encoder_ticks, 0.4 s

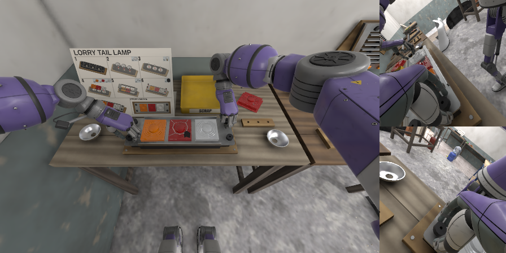R joints 97 17 -106 54 -70 104 24, 470 -153 59, 0 0 -100, -98 -22 0, 32, tips 15 23 125, 23 71 125, 6 70 125, -10 41 66. L joints 97 67 -107 100 123 -53 -81, 387 238 58, 0 0 -100, 8 100 0, 32, tips 15 -23 124, 24 -70 125, 6 -70 125, -10 -40 66. Torso joints 506. Base. Head 0 54. Camera 113 1 511, 58 0 -81, 0 -100 0
3149,2240,839,2657,1246,3237,2319,32,15,23,125,23,71,125,6,70,125,-10,41,66,3152,2807,831,3182,3444,1440,1130,32,15,-23,124,24,-70,125,6,-70,125,-10,-40,66,506,0,0,2048,2047,2666

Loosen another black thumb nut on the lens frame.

3109,2398,932,2737,1399,3036,2795,32,14,23,125,23,71,125,6,69,125,-10,41,66,3145,2614,860,3009,3416,1070,673,32,15,-23,124,24,-70,125,6,-70,125,-10,-41,66,507,0,0,2048,2048,2664
